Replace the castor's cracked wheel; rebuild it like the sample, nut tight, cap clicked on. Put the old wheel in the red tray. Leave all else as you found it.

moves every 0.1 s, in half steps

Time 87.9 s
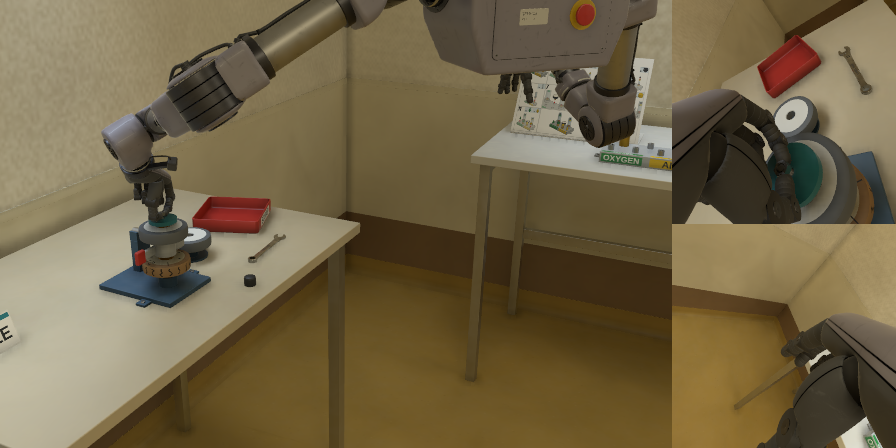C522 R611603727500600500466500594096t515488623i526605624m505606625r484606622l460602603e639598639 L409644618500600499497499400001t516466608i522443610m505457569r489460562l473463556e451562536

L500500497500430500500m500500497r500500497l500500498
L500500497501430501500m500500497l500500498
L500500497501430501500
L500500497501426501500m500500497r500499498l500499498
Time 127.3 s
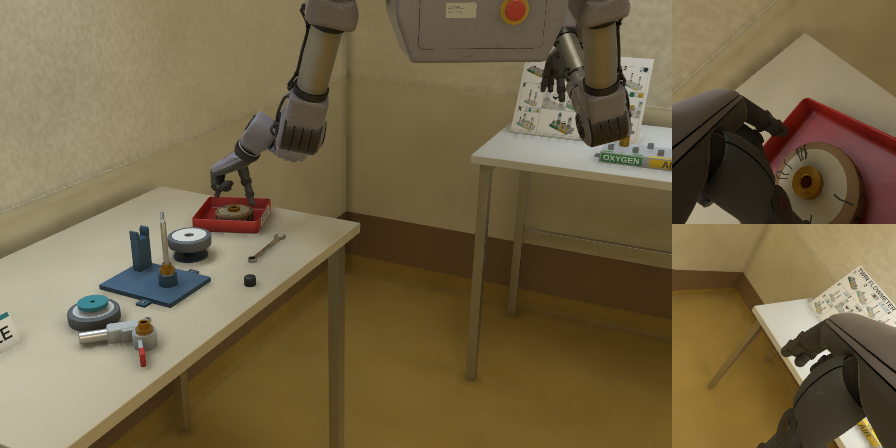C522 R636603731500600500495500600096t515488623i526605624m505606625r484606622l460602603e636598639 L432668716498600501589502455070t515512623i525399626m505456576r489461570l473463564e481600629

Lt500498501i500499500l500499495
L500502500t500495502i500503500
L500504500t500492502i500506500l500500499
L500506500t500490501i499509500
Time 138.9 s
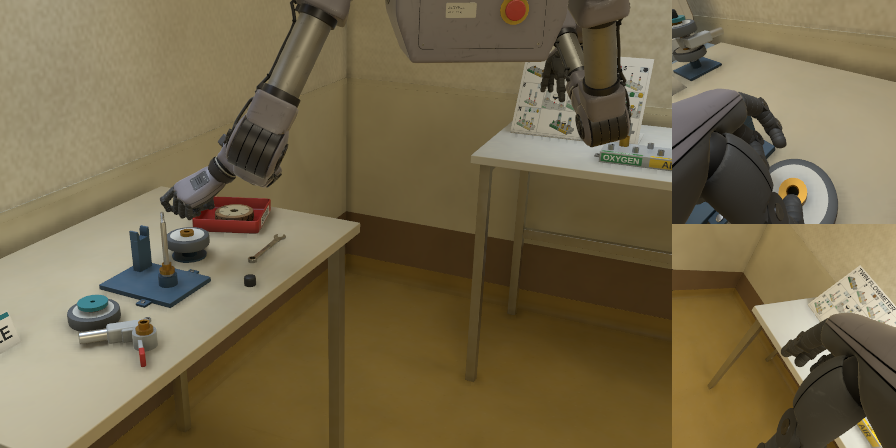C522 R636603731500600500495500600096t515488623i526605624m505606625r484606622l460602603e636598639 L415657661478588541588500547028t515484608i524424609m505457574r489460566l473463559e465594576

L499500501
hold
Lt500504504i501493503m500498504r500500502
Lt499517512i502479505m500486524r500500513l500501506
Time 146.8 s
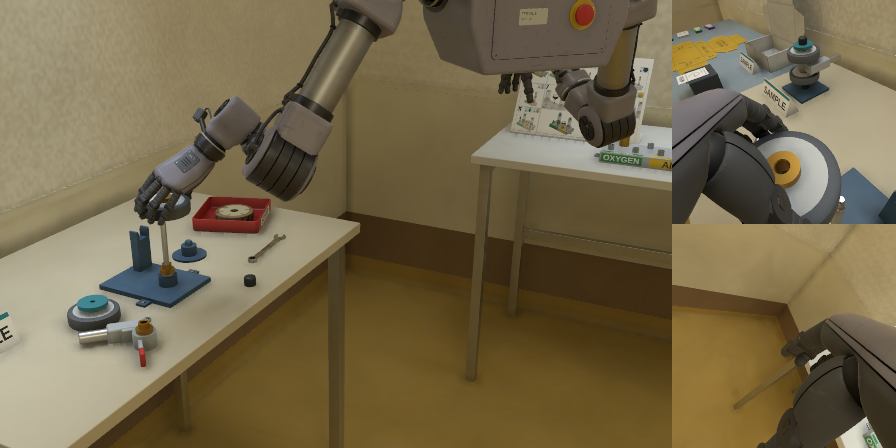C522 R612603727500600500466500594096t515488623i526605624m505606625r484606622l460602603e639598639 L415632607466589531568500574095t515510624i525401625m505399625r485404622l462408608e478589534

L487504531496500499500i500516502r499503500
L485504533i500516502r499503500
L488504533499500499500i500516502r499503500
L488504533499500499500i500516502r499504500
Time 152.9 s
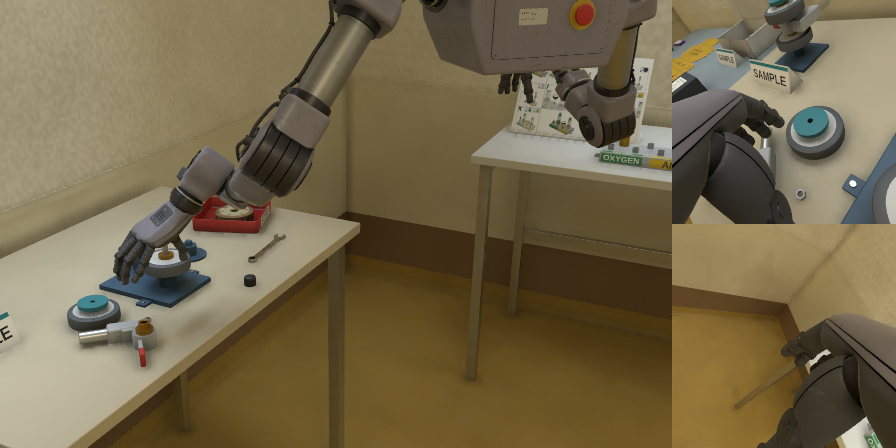C522 R612603727500600500466500594096t515488623i526605624m505606625r484606622l460602603e639598639 L411657585489598515583501555096t515518620i527389621m505388622r483388618l460396602e476583525

L502530388474526484500l499496497
L499534397479520488500
L501538418487514493500
L500538442494506497500
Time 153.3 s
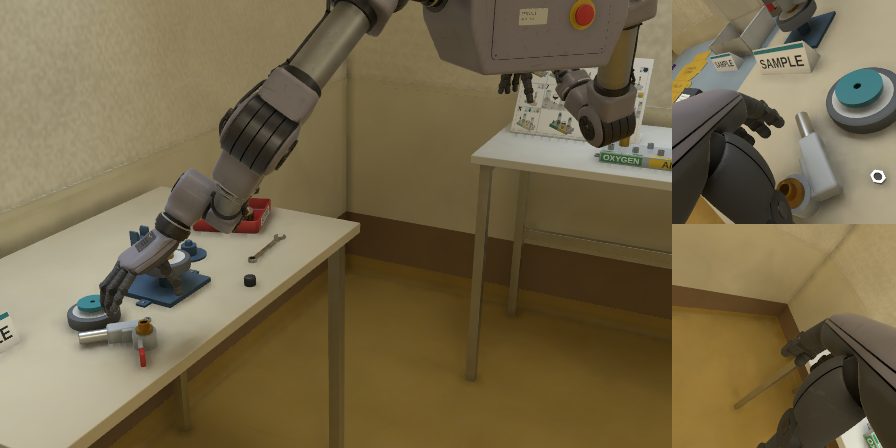C522 R612603727500600500466500594096t515488623i526605624m505606625r484606622l460602603e639598639 L411663566499600501590500543096t515518620i527389621m505388622r483388618l459392599e473573516

L502528469
L503512489
L500502497500500500500
hold
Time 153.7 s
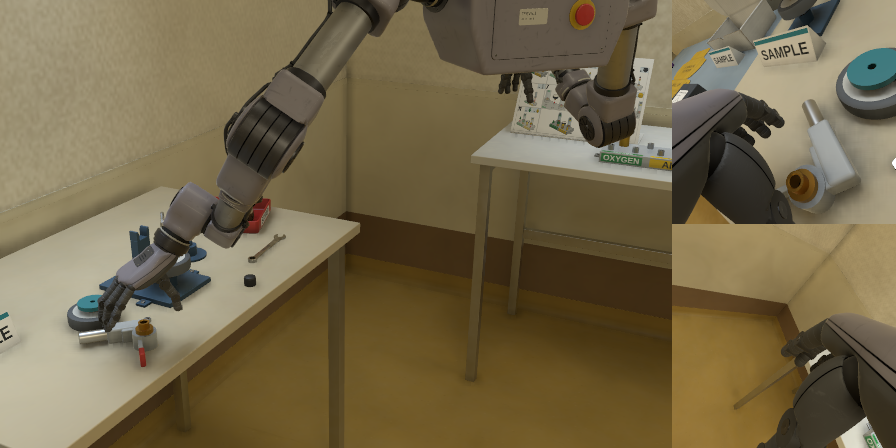C522 R612603727500600500466500594096t515488623i526605624m505606625r484606622l460602603e639598639 L411668560500600500591500541096t515518620i527389621m505388622r483388618l459392599e475574515

Li500501500m500501500r500499500
L500504500t500496502i500504502m500504502r500502502l501503502
L501512501t500493504i499507504m500508503r501506504l501506504
L501520501500502500500t500490504i499510504m500510502r501510503l502508505
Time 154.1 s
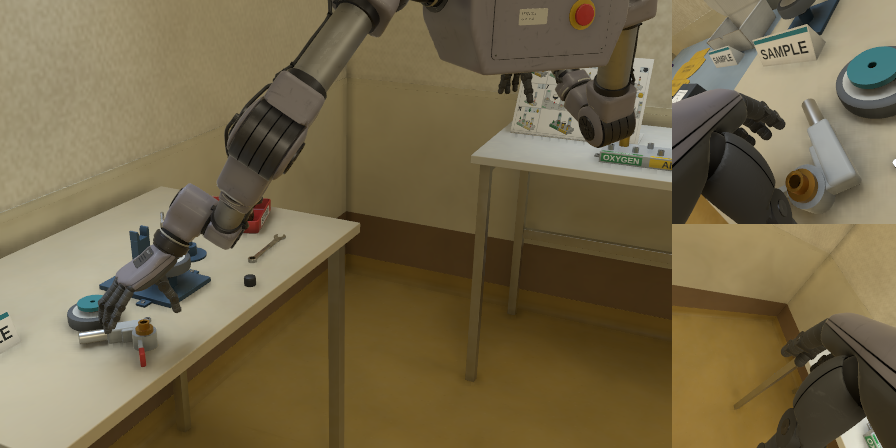C522 R612603727500600500466500594096t515488623i526605624m505606625r484606622l460602603e639598639 L411669560500600500591500541096t515515621i526392623m505392624r483390620l460395601e476575515

L503524500t500489503i499511502m500511501r501511502l502509505
L501524499500502500500t500489502i499509501m500511501r501511500l502507504
L503522500i499508500m500511500r501511500
L501520501t500499500i499509500m500511500r501511500l501503501
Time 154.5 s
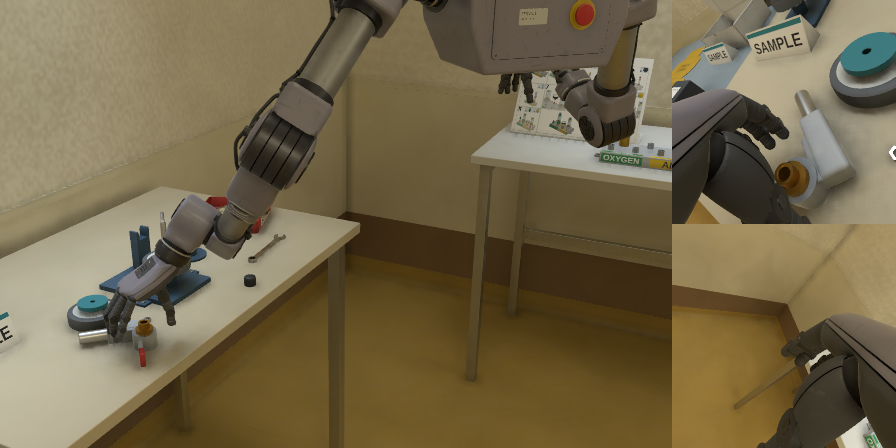C522 R612603727500600500466500594096t515488623i526605624m505606625r484606622l460602603e639598639 L412673559500600500592500540084t515503625i525403625m505404625r485402622l461403606e479579518

L501516501i499510500m500505500r501510500l501504502
L500512500t500499499i500505500m500505500r500505500l501506502
L499510499t500494500i500504500r500504500l502508502
L500510500t500491500m500503500
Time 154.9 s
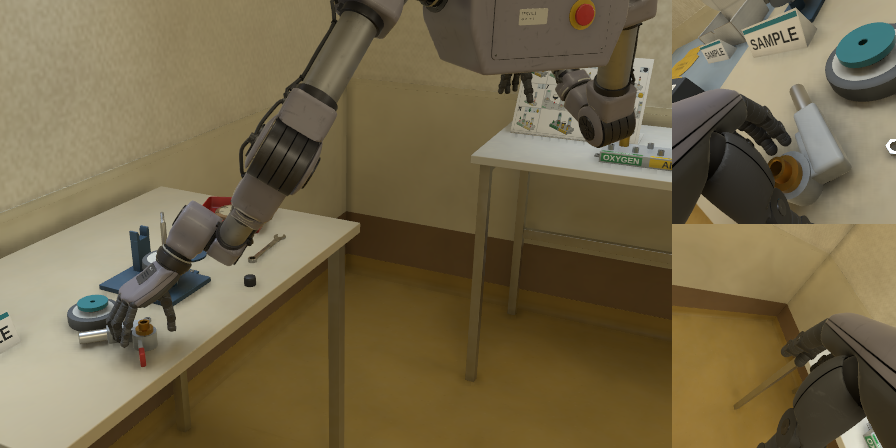C522 R612603727500600500466500594096t515488623i526605624m505606625r484606622l460602603e639598639 L412677559500600500592500540072t515501624i524413625m505413625r486413622l463411609e481582519

L501510501t500499500m500501500
L500508500t500492501i500505500m500503500
Lt500499500i500501500m500501500
Lt500497500i500499500
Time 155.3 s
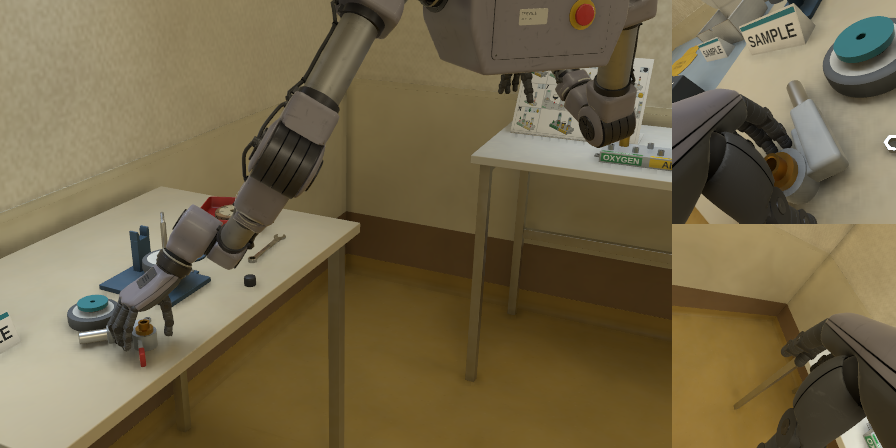C522 R612603727500600500466500594096t515488623i526605624m505606625r484606622l460602603e639598639 L412678560500600500592500540062t515494625i524417625m505416625r486415622l464414609e481583521

L500500500t500499499m500499500
Lt500498499i500499500l500501500
Lt500495500i500503500m500503500r500504500l501504500
Lt500492500i499507500m500507500r501507500l501507500
Lt500489500i499510500m500510500r501510500l502509500
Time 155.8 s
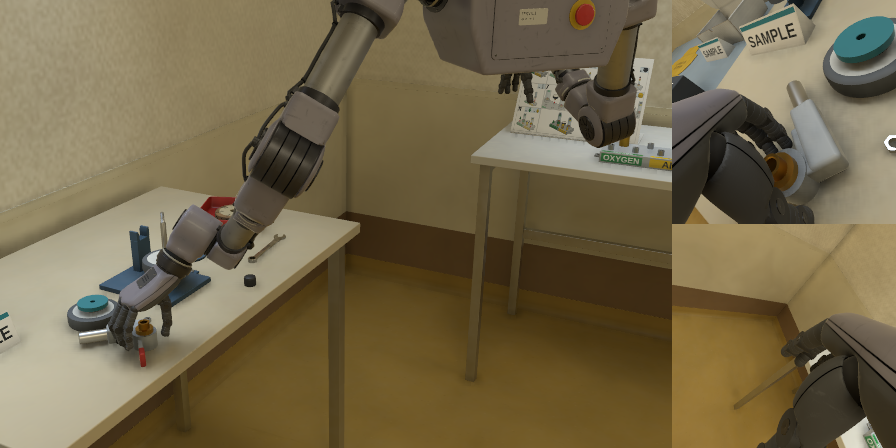C522 R612603727500600500466500594096t515488623i526605624m505606625r484606622l460602603e639598639 L412678560500600500592500540053t515488624i524420625m505420625r486420622l465420609e482583521

Lt500489500i499511500m500511500r501511500l502510500
Lt500490500i499511500m500511500r501511500l502510500
Lt500490500i500504500m500507500r500505500l501505500
Lt500492498i500504499m500501499r500503500l501504500
Lt502477494i499511497m500504498
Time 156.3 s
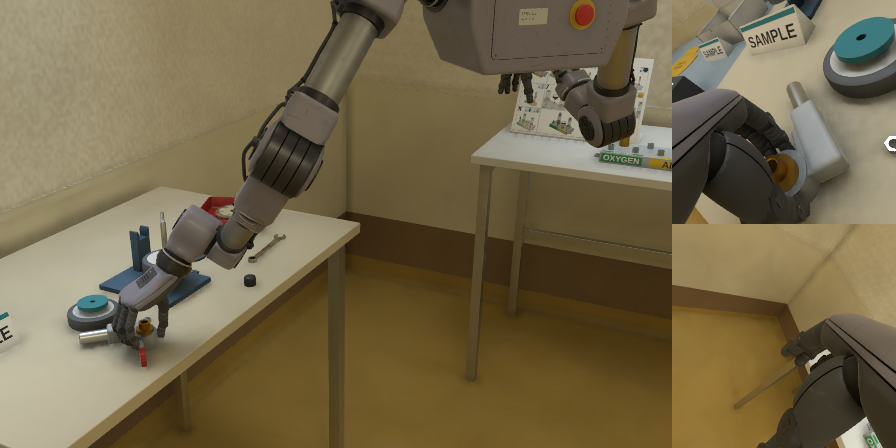C522 R612603727500600500466500594096t515488623i526605624m505606625r484606622l460602603e639598639 L412678560500600500592500540038t515481625i523427626m505428626r487430622l467430609e481583520

Lt503464487i498519494m500509496r500502500
Lt504463486i498520494m500510496r500506498
L499494499t504462486i498523494m500513496l500501500
L500482500t504463486l501503500
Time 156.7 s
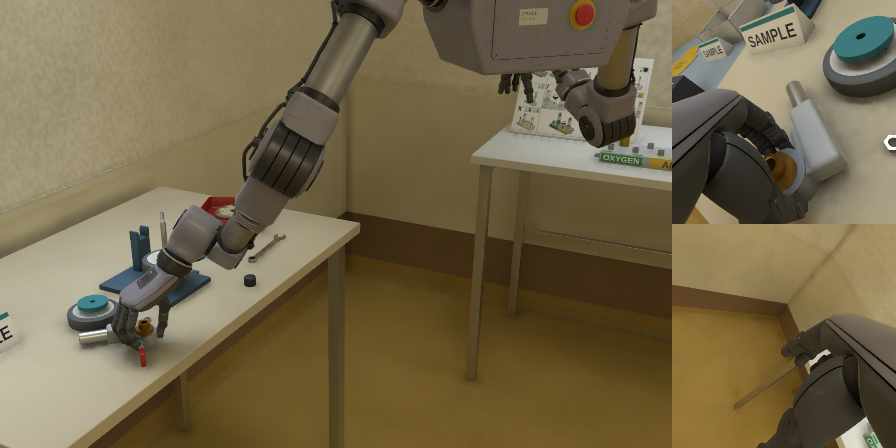C522 R612603727500600500466500594096t515488623i526605624m505606625r484606622l460602603e639598639 L412678560500600500592500540036t515478624i523427625m505427625r487430622l467432609e481583520

L499464501
L497446509i498523493m500513496l500501500
L496424521
L497410538
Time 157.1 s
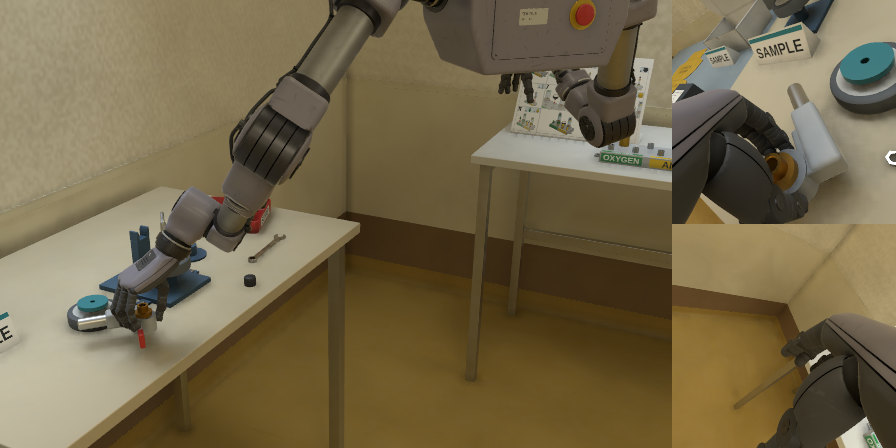C522 R612603727500600500466500594096t515488623i526605624m505606625r484606622l460602603e639598639 L412668561500600500592500540035t515478624i523428626m505428625r487430621l468434609e475575515

L497406555
L497410569
L497420578500508500500
L498426586500522500500
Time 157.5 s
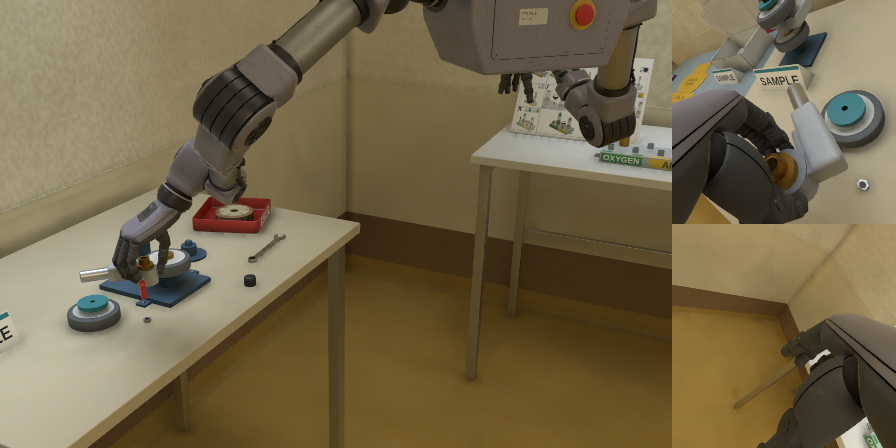C522 R612603727500600500466500594096t515488623i526605624m505606625r484606622l460602603e639598639 L412650574500600500592500538035t515478624i523428626m505428625r487430621l468434609e463562517

L496436585500536500500
L496444582500544500500
L497454575500548500500
L499458576500552500500
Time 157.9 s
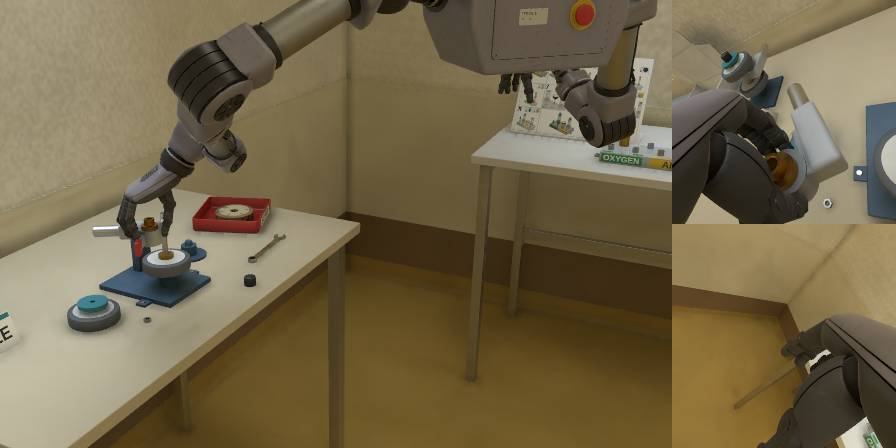C522 R612603727500600500466500594096t515488623i526605624m505606625r484606622l460602603e639598639 L411638591500600499600500510035t515478624i523428626m505428625r487430621l468434609e454554521

L496464576500550500500
L496466582503550500500
L497474584503544500500
L496484582501536501500
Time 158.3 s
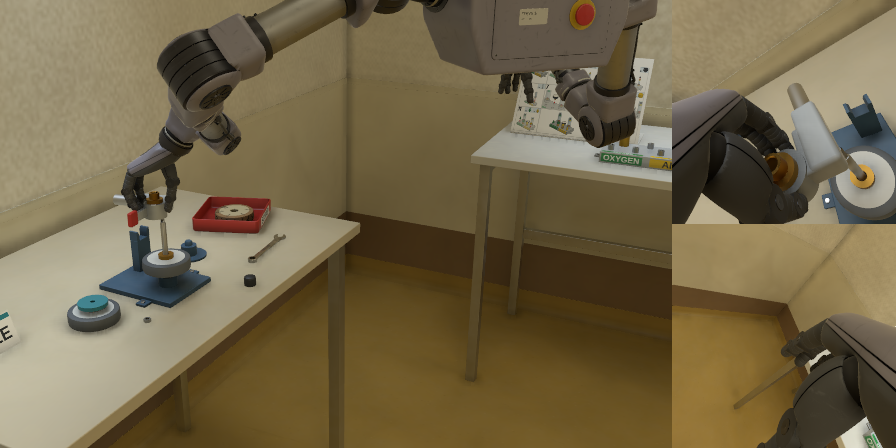C522 R611603727500600500466500594096t515488623i526605624m505606625r484606622l460602603e639598639 L410631607500600499597500475035t515478624i523428626m505428625r487430621l468434609e452554525

L499500568500522500500
L498514545501510501500
L499516524
Lt505462485r500505499l499500500
